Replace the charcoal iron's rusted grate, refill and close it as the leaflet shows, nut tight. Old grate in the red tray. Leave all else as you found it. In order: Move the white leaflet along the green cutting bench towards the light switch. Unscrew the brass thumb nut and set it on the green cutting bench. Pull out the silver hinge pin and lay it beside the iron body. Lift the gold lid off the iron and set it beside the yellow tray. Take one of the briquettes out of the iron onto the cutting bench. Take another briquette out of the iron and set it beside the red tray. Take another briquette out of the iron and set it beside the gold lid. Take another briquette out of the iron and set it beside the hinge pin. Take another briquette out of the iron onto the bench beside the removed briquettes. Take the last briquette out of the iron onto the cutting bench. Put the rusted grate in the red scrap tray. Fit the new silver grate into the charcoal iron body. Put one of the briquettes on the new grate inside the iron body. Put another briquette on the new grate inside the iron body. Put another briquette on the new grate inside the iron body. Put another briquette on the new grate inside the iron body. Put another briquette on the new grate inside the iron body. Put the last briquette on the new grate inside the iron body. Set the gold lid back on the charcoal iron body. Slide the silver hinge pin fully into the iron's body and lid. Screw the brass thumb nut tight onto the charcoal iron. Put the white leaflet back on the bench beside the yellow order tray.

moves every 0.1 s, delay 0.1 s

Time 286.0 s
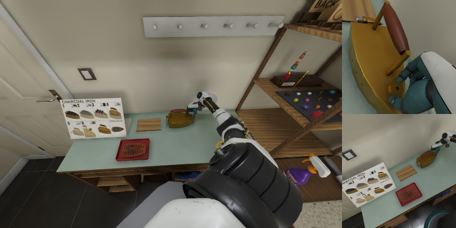C545 R538664412494600494428500570011t515529624i515565625m507545563r490543556l478542551e568597321

R501497497499536502500
R500497498499536503500
R500497497500536503500t502507498i502490497
R500497497500538503500t502506498
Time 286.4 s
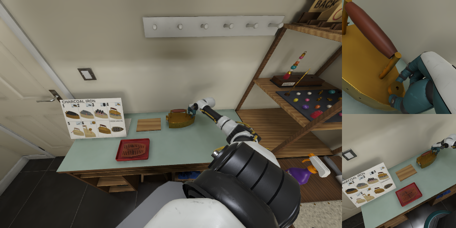C545 R538664412488599495467500595011t515530624i515566626m507545563r490543556l478542551e573601314

R500497497500540502500
R500497497500543503500t502508498i502487496
R500497497501545503500t502512497i502483495
R499497497501547503500t501514496i502481494
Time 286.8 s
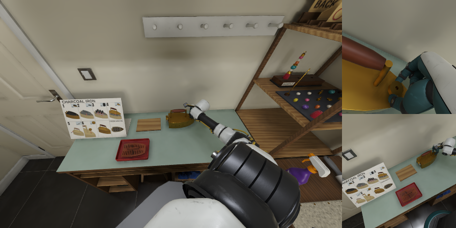C545 R538664412484599503519500598011t516530624i516566625m507545563r490543556l478542551e568608309

R499497497501548502500t501515496i502481494
R499497496502549502500
R499497496502549502500t501514496i502484495
R498497496502545501500t501513496i502485495
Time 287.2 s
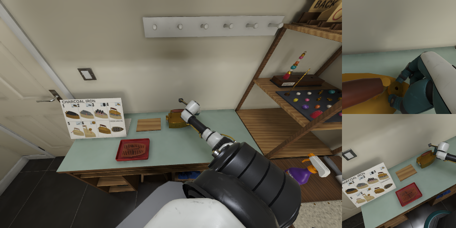C545 R538664412485598515573501569011t516529624i515565625m507545563r490543556l478542551e553615311

R499497497501529500500t500512496i502486496
R499497497501512500500i502487496
Rt500510497
Rt500511497i502486496
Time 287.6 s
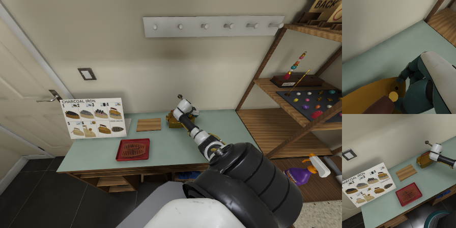C545 R538664412490597521591501541011t516529624i515565625m507545563r490543556l478542551e545616313

hold
Rt500506499i501493499
R500496497500499500500t500499500i500501500
R501496498499486499500t500498500i500502500
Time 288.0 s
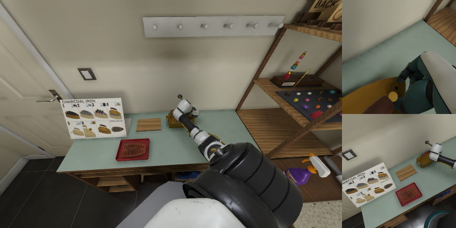C545 R538664411490597521591501541012t516529624i515566626m507545563r490543556l478542551e544616313

R502496499498467499500t500496500i500503500
R502497500498452498500
R501498501498445498500
R500498501498445497500t500499500m500499505r500500503l500500502
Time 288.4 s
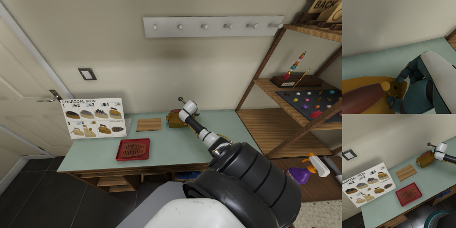C545 R539664412484598511559500581017t516525624i515569626m507545563r490543556l478542551e560613310

R499497501499447497500t500499500l500500503
R498497501500451497500i500501500m500500506r500498505l501498504
R498497501501456498500m500500505r500499503l500499503
R498498501501461498500m500500502
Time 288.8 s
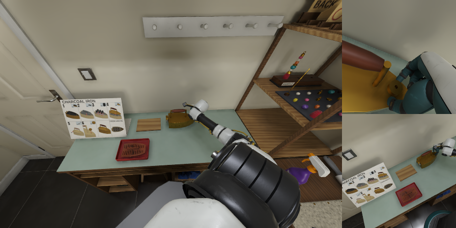C545 R538664412485599499498500600018t516524624i515571626m507544569r490542561l478541555e572604311

R499498500501463498500m500500502r500500502l500500502
R499498500501464498500
R499497500502464498500t500499500m499500502r500500502
R498498499502465498500m499500502r500500502l501500501
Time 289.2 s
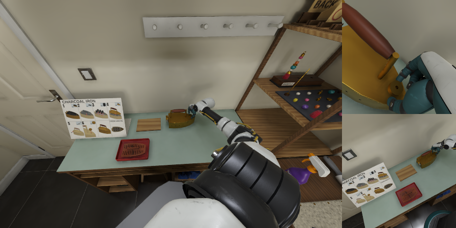C545 R538664412490599495453500588018t516524624i515571626m507544571r490542563l478541557e572599317

R498498499502464498500
R498498499502463498500m500500502r500499501l500499501
R497498499502464498500r500499501l500499501
R497498498502475499500
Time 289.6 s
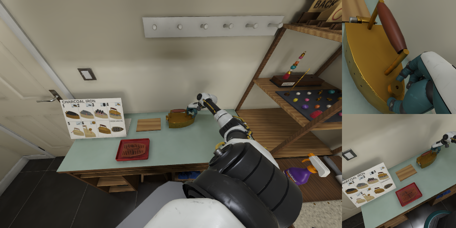C545 R538664413495600494418500558019t515524624i515571626m506543574r490541565l478540558e562596326

R497498497r500499501
Rr500499501l501500501
hold
hold
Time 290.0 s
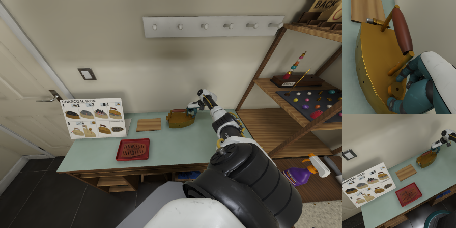C545 R538664412496600494413499549019t515524624i515571626m506544574r490540566l479540559e559595329

hold
Rt500504501i500494500l500499500
hold
Rt500504500i500494500
Ri500496499
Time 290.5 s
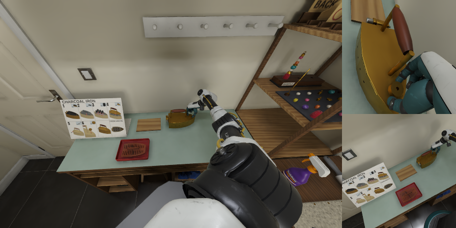C545 R538664412496600494413499549014t516527625i515567626m506544574r490540566l479539559e559595328

R500498497500502500500t500506498i501492498m500500498r500501498l500501499
R501498498499514500500t500508498i501491497m500500497r500500497l501500497
R501499499498528500500t500509498i501489497m500500497r500500497l501500497
R501498499498536500500t501511497i502488496m500500497r500500497l501501497
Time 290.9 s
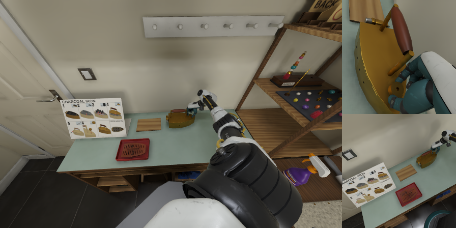C545 R538664412495600493419500558011t515528624i515565625m506544572r490540564l479539557e564597324

R501498498499537501500t501513497i502486496m500500497r500500497l501500497
R501498498499537502500m500500497r500500497l500500498
R501498498500537503500t501513496i502485495m500500497r500500497l500500498
R500498498500536503500t501511497i502486496m500500497r500501497l500500498
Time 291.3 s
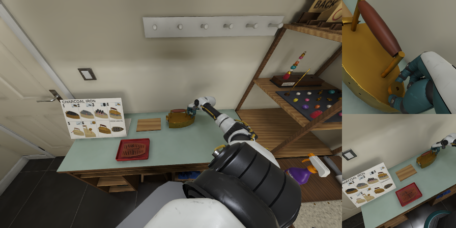C545 R538664412490599494454501589010t515529624i515565625m506544568r490540560l479539554e572600316

R500498498500536502500t501510497i501487496m500500497l500501498
R500498498500539502500m500500497
R500498497500542503500t501510497i501488496r499501499l500501499
R500498497501544503500i502488497m500501498r499501499l500501499
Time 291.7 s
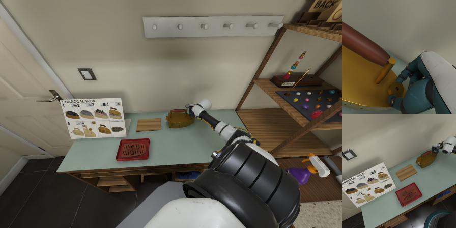C545 R538664412486599500502500600011t516529624i515565625m506544564r491541558l479540552e570606311

R500497497501546503500
R500497497502548503500t501512497i503485496r500501499l500501499
R500497497502549503500
R499497497502548502500t501511497i502486496r500501499
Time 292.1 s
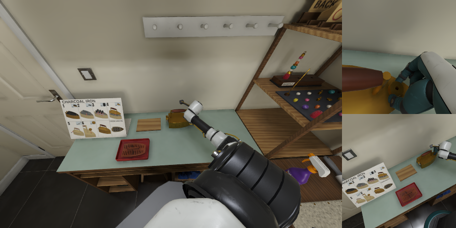C545 R538664412485598511558500581011t516529624i516565625m506545563r490542556l478542551e558614310

R498497497502547501500i501487496
R498497497502533500500
Rt501510497i501489497r500501500
R500497498501503500500
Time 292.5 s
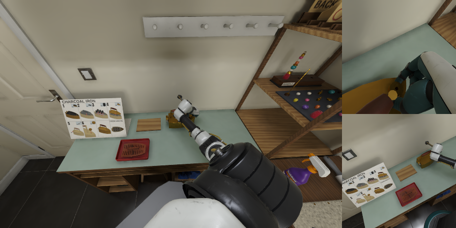C545 R538664412491598520591499541011t516529624i516565625m506545563r490543556l478542551e544616313

hold
hold
R500497498500499500500t500505499i500494499
R500497498499495500500t500501500i500499500
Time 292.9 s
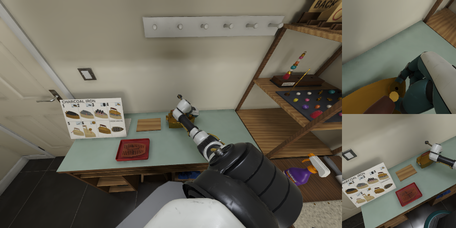C545 R538664412491597521591499541012t516529624i516565626m506545563r490543556l478542551e543616313

R501498499498479500500t500498500i500502500
R502498500498461499500t500496500i500504500
R502498500498448498500t500496500
R501497500498445497500
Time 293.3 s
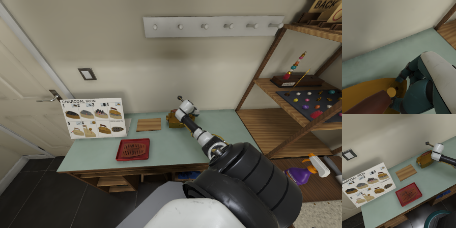C545 R539664412487598515574500568016t516526624i515569626m506545563r490543556l478542551e557614310

R500498501498446497500t500499500m500499504r500498503l500499503
R499498501499448497500t499499500m500499506r500499503
R498498501500453497500m500500506r500498506l501498506
R498497501501458498500m500500506l500499503
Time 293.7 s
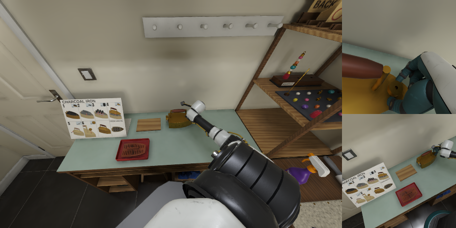C545 R538665412486599502513500599018t516524624i515570626m506544567r490542559l478541554e570606311

R499497501500461498500m500500502l500500503
R499497500501463498500m500500502r500500502l500500502
R499497500501464498500m500500502r500500502
R499498499501465498500m500500503r500500502
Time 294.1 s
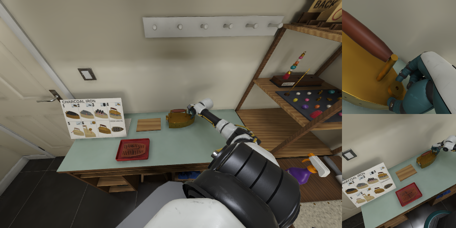C545 R538665412489599496463500593019t515524624i515570626m506544571r490541563l478540558e572600316

R498498499501464498500r500500502l501500501
R498498499502463498500m500500502
R498498499502462498500
R497498498502469499500l500499501
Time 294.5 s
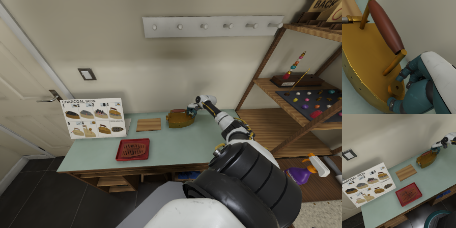C545 R538665413495600494425500567018t515524624i515570626m506544574r490541565l479540559e563597325

R496498497501482500500
hold
R500497497
hold
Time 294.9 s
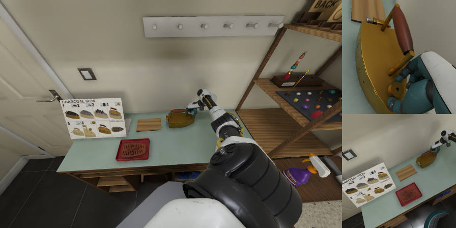C545 R538665412496600494413500549018t515524624i515570626m507544574r490541566l478539560e558595329

hold
hold
Rt500504500i500494499
hold
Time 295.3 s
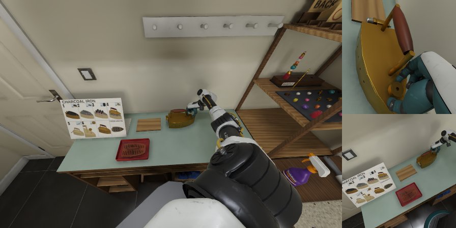C545 R538665412496600494413500549017t515524624i515569626m507544574r490541566l478539560e558595329

Rt500504500
Rt500499500i499500500
Rt500510497i501489497m500500498r500500499l500500499
Rt502521493i503478492m500500497r500500497l501500497
Rt503527490i505473489m500500497
Rt503525491m500500497r500500497l501501497
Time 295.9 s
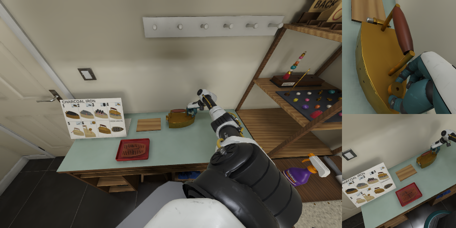C545 R538665412496600494413500549011t515529623i515564625m507544572r490541564l479539558e558595329

R500497498500507500500i503475490m500500497r500500497l501501497
R500498498499520500500t506527490i498473488m500500497
R500498497499531500500t508527490i496473488m500500497r500500497l500500498
R501498498499536501500
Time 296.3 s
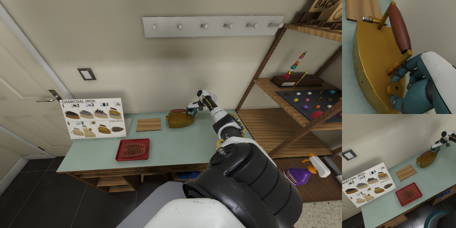C545 R538665412496600493421501562010t513529623i518564625m507544568r490541560l479540554e565597323

R502498498499537502500t506523492i503477491m500500497r500501497l500500498
R501498498499536503500t505518494i500481493m500500497l500501498
R500498498500536503500t504516495i499483494m500500497
R500498497500536502500t503514496i501485495m500501498r499501498l500501499
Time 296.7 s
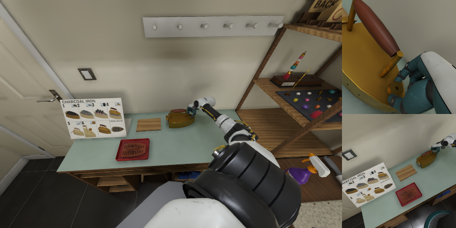C545 R538665412490599495458500591010t517529624i516564625m507544565r490541557l479540552e572600315

R500498497500538502500t501513496i502487496l500501499
R500498497500540503500t500512497i502487496m500501499r499501499
R499498497501542503500t500513497i502485496
R499498497501545503500t500515496i503483495r500501500
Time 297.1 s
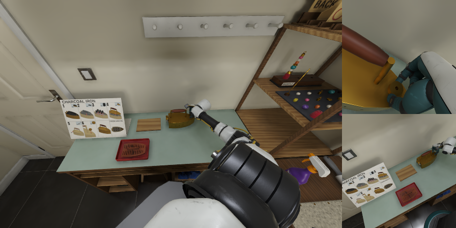C545 R538665412486599501506500600011t518529624i515565625m507545563r490542556l478541551e569607310

R499498497501547503500
R499498497502549503500t500514496i502484495
R499498497502549503500t501513496i502485495
R499498497502549502500t500513496
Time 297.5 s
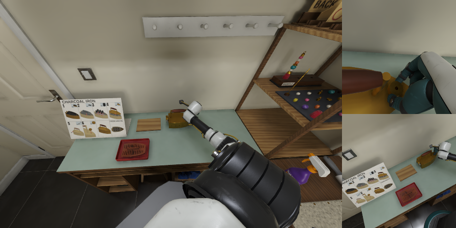C545 R538665412485598513562499578011t517529624i515565625m507545563r490543556l478541551e556615310

R498497497502544502500t500512497i502486496
R498497498502528500500t500514496
Ri502485495
Rt501513496
